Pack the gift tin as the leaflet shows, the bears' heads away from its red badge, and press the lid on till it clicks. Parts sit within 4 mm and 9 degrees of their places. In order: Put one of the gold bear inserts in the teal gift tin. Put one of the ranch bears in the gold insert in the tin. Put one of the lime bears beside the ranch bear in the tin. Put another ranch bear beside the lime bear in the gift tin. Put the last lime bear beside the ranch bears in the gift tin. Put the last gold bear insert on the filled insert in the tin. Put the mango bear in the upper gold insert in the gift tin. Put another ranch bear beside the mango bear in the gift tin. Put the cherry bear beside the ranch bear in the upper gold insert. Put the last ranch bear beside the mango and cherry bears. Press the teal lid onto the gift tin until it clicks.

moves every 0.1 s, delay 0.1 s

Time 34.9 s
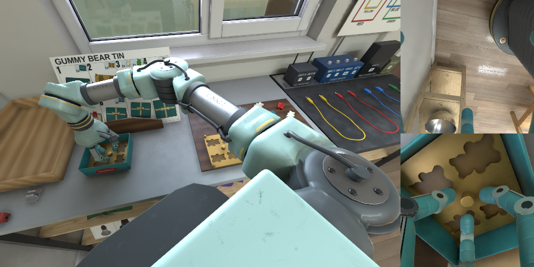C550 R413619334502600500424502435032t500477647i521513648m478512647e481551343 L382587209500600500558500582142t500582647i571459647m429459647e397515141 E463550

R506469501500502501500t500491500i506503499m494504499
R512466504500506502500t500488500i509505499m491506499
R525468509500511504500i509505500m491505500
R540472516500516506500t500495500
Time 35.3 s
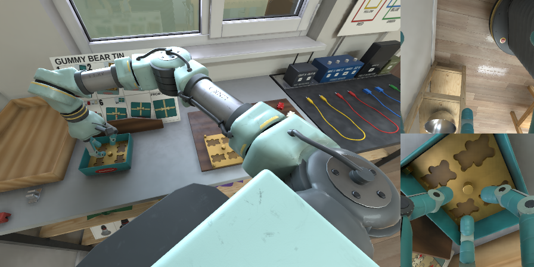C550 R415609335501600500421501439046t500468646i527515646m473516646e486545346 L383587209500600500558500582142t500582647i571459647m429459647e397515141 E463550

R554479522500519507500
R562486526500521507500
R565492526499521507500
R565495526499521507500
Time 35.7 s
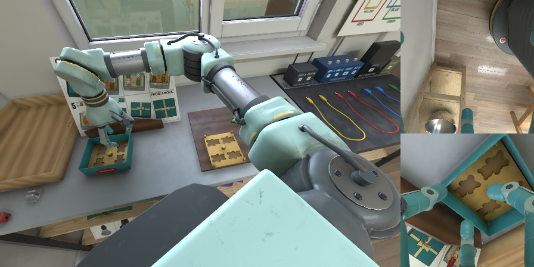C550 R432603342493600501410494457053t500465647i530517647m470517647e508544357 L382587209500600500558500582142t500582647i571459647m429459647e397515141 E463550

R565496526498521507500
R565497526498521508500
R565498526498521508500
R565498526497521508500
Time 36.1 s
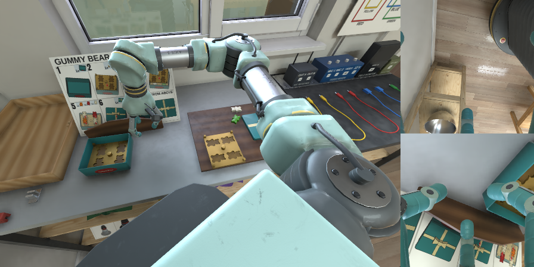C550 R450602350485599502403486478053t500465647i530517647m470517647e528547362 L382587209500600500558499582142t500582647i571459647m429459647e397515141 E463550

R565498527497520507500
R565498527496520507500
R565499527496520508500
R565499526495521508500
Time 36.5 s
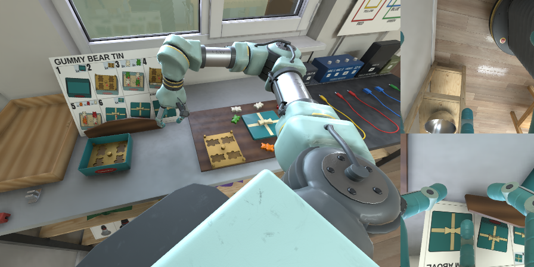C550 R474601361476597504403475505053t500465647i530517647m470517647e562552360 L382587209500600500558500582142t500582647i571459647m429459647e396515141 E463550

R565499526495520508500
R565499526495520508500
R565499526494520508500
R565499526494520508500
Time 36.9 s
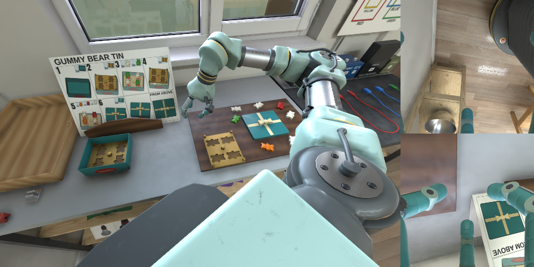C550 R495601370467594505410467530053t500465647i530517647m470517647e585553349 L382587209500600500558500582142t500582647i571459647m429459647e396515141 E463550

R565500526493519509500
R564501526493519509500
R564502526493519509500
R564504526492519508500
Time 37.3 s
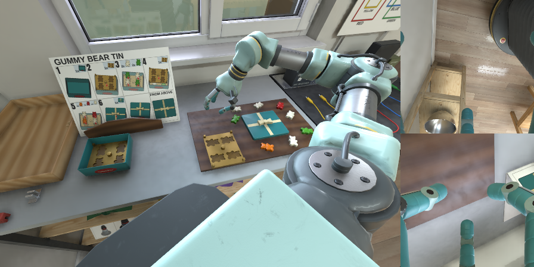C550 R517602379459591505423462552053t500465647i530517647m470517647e602550337 L382587209500600500558500582142t500582647i571459647m429459647e396515141 E463550

R564506526492519508500
R564508526491519508500
R564510526491519509500
R563512526491518509500
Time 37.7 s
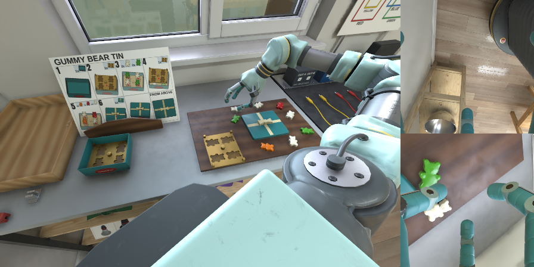C550 R538604388451587506441462571053t500465647i530517647m470517647e610547328 L382587209500600500558500582142t500582647i571459647m429459647e396515141 E463550

R562513525491518509500
R561513525491517508500
R555512522491516507500
R545510518492513506500
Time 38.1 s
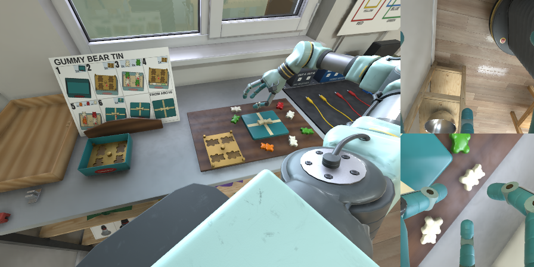C550 R559609397444582507461466586053t500465647i530517647m470517647e610547327 L382587209500600500558500582142t500582647i571459647m429459647e396515141 E463550

R531507512495509505500
R517503506
hold
hold
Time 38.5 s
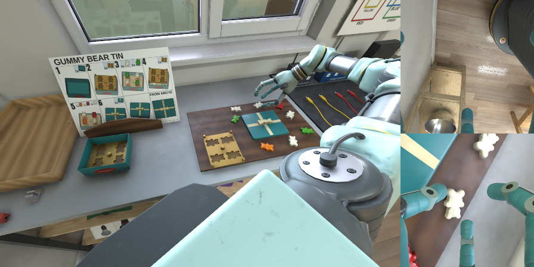C550 R569611402440580508472469591053t500465647i530517647m470517647e609548328 L382587209500600500558500582142t500582647i571459647m429459647e395515141 E463550

hold
hold
R500498499
R499500501
R498503506
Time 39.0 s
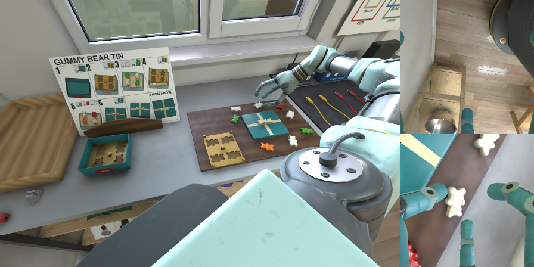C550 R569611402440580508472469591053t500465647i530517647m470517647e609548329 L382587209500600500558500582142t500582647i571459647m429459647e396515141 E463550

R497508510499501500500
R497513512
R498516509
R499516505
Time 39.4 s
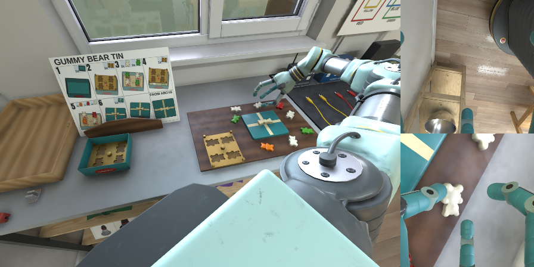C550 R568616406440580508473470592053t500465647i530517647m470517647e605551333 L382587209500600500558500582142t500582647i571459647m429459647e396515141 E463550

R499513501
R500509499
R500506499
R500504499
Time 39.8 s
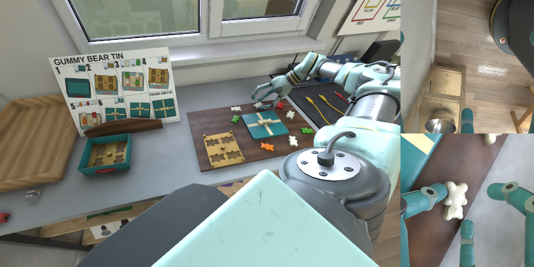C550 R568620406440580508473470592053t500465647i530517647m470517647e604553334 L382587209500600500558500582142t500582647i571459647m429459647e396515141 E463550

Rt500508500i493496500m508496500
R500502499t500502499i497499499m503498499
Rt500504499i494497498m506496498
Rt500504499i495497498m505497498
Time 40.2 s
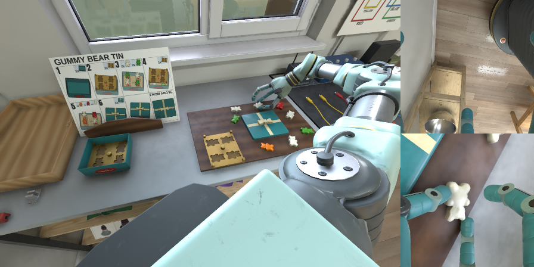C550 R568621406440580508473470592043t500470645i525515646m475515646e604553334 L382587209500600500558500582142t500582647i571459647m429459647e396515141 E463550

R500500499
Rt500503500
Rm503496499
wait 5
R500497500
R500495500
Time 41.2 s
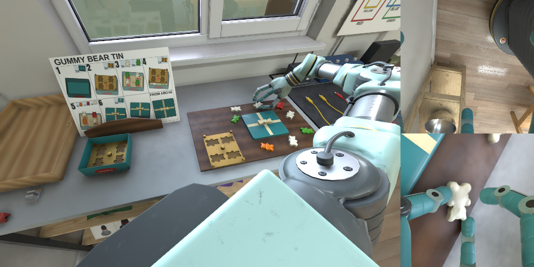C550 R568621406440580508473471592038t500472646i522512645m476515646e604553334 L382587209500600500558500582142t500582647i571459647m429459647e396515141 E463550

R500491499
R500487499
R500482498
R499478498
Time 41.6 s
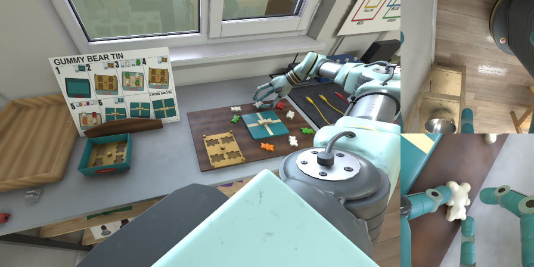C550 R568618406440580508473470592038t500471646i522512645m476515646e605552333 L382587209500600500558500582142t500582647i571459647m429459647e396515141 E463550

R498471498501498499500
R495463499501496499500t500504499i499500500m502495499
R484454498500493498500
R472449497500491498500
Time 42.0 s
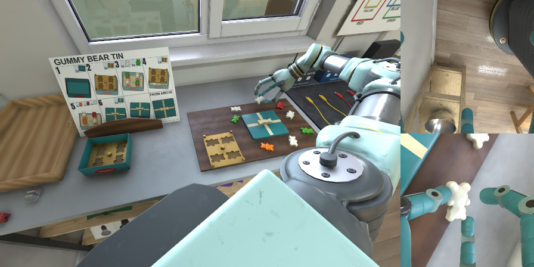C550 R567609406441580507470470591038t500471646i521512645m476514646e605550333 L382587209500600500558500582142t500582647i571459647m429459647e396515141 E463550

R456454496500490498500
R444464495501490498500
R436476493500489498500
R433484492500489498500
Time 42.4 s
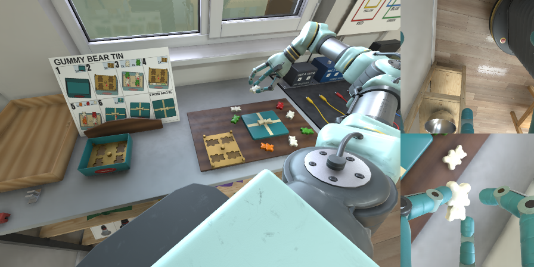C550 R552595405442582501459471586038t500471646i521512645m476514646e601550337 L382587209500600500558500582142t500582647i571459647m429459647e396515141 E463550

R432489489500489498500
R432492485501489499500
R432494481500489499500
R433495478500489499500e474502519
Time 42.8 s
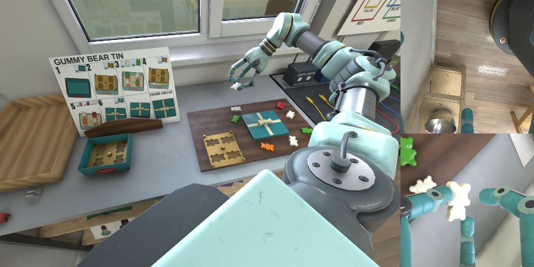C550 R529591401445583493448472580038t500471646i521512645m476514646e593553344 L382587209500600500558500582142t500582647i571459647m429459647e396515141 E463550

R434496475500490499500e472502519
R436497472500490499500
R437498470500489500500
R437499469500489500500
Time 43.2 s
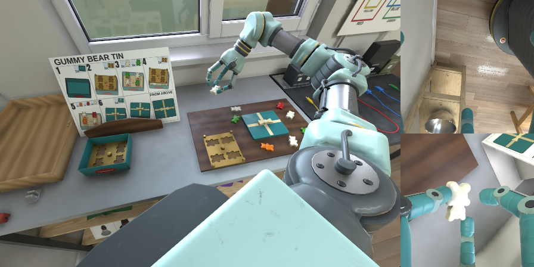C550 R507591393447584487438473573038t500471646i521512645m476514646e584554350 L382587209500600500558500582142t500582647i571459647m429459647e396515141 E463550

R437499469500489500500
R437498469500489500500
R437498469500489500500
R438499469500489500500
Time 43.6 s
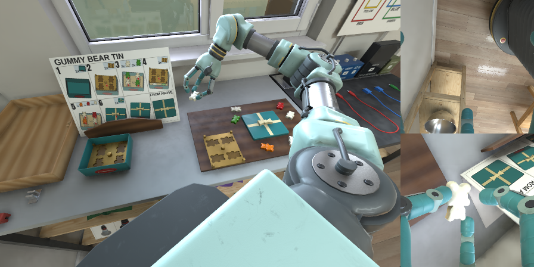C550 R485591382450584480428473564038t500471646i521512645m476514646e570556357 L382587209500600500558500582142t500582647i571459647m429459647e396515141 E463550

R438499468499489501500
R438499468499490501500
R438499469499490501500
R438499469500490501500
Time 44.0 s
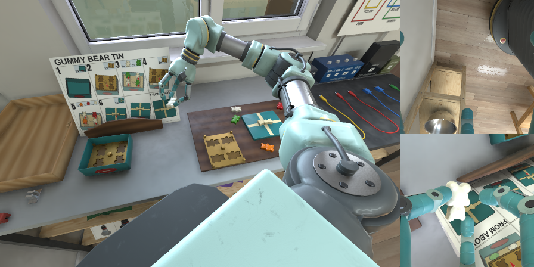C550 R464591372453584473421473555038t500471646i521512645m476514646e553558361 L382587209500600500558500582142t500582647i571459647m429459647e396515141 E463550

R438500468500489501500m503497500
R439502467499489501500
R441505464499489501500
R443508462499489501500
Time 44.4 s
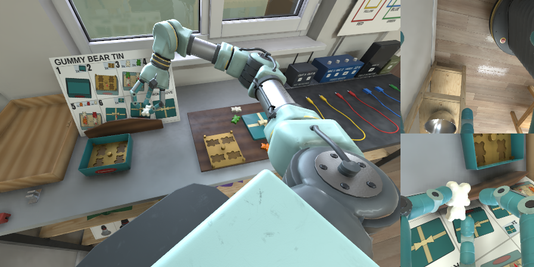C550 R443592361456583466415473545038t500472646i521512645m475515647e532558362 L382587209500600500558500582142t500582647i571459647m429459647e397515141 E463550

R446512460499490502500
R448515458499490502500
R451520456499490502500
R454522454499490502500
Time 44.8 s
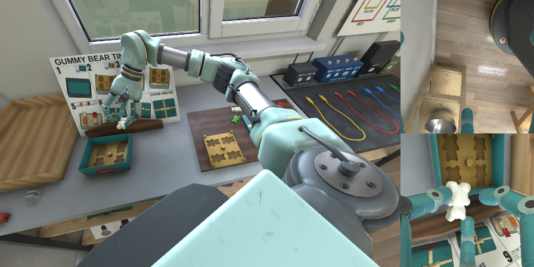C550 R424596347460582460410473534038t500472646i521512645m475515647e514562359 L382587209500600500558500582142t500582647i571459647m429459647e397515141 E463550

R457525454499490503500
R461525456499490503500
R468521462499491502500
R476517470499494502500
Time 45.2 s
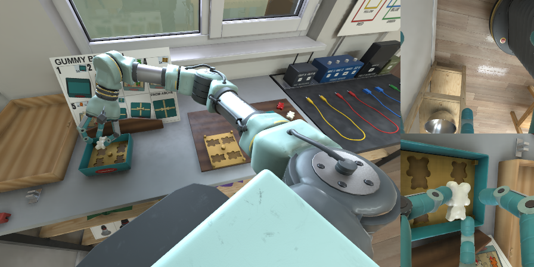C550 R409605332463581454407471523038t500472646i521512645m475515647e500567352 L382587209500600500558500582142t500582647i571459647m429459647e397515141 E463550

R486509481
R494504491500498501500
hold
hold
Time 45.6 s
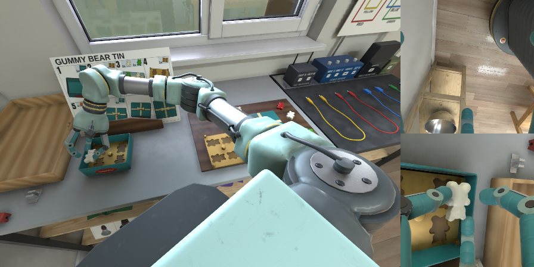C550 R404609325464580452407470519038t500472646i521512645m475515647e495569350 L382587209500600500558500582142t500582647i571459647m429459647e397515141 E463550

hold
hold
R502504499
R502511499
R503517499
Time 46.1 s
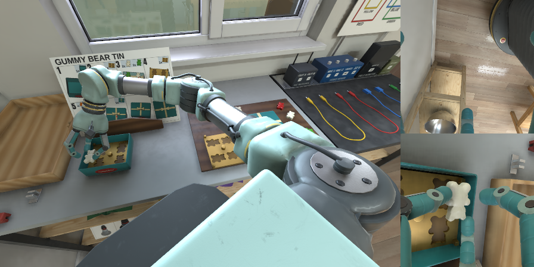C550 R404609325465580452407470519038t500472646i521512645m475515647e495570349 L382587209500600500558500582142t500582647i571459647m429459647e397515141 E463550

R502520500
R502519500
R502518500
R501514499
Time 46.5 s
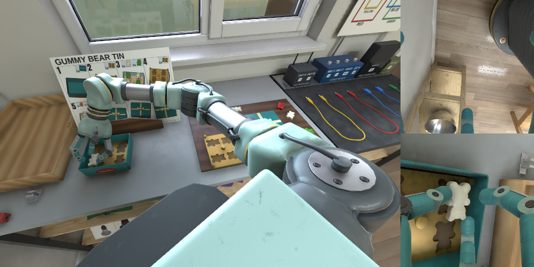C550 R404616325465580451406470519038t500472646i521512645m475515647e496574348 L382587209500600500558500582142t500582647i571459647m429459647e397515141 E463550

R501510499
R501507499
R502505500t500502499
Rt500501500m501499500
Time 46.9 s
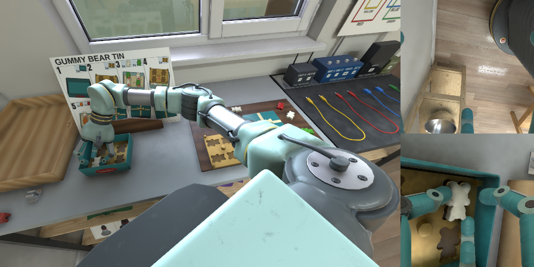C550 R404620325464580452407470519038t500472646i521512645m475515647e496575348 L382587209500600500558500582142t500582647i571459647m429459647e397515141 E463550

R502500500t500499500i501500500m499500500
Rt500497500i502501500m498501500
Rt500496500i503502500m497501500
hold
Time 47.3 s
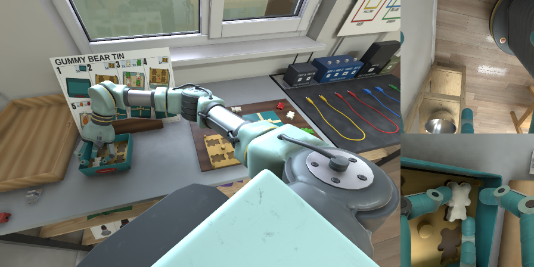C550 R404620325464580452407470519040t500471645i522513645m475516647e496576348 L382587209500600500558500582142t500582647i571459647m429459647e397515141 E463550

Rt500496501m497500500
Rm497500500
Rt500496501m496500500
Rt500495501
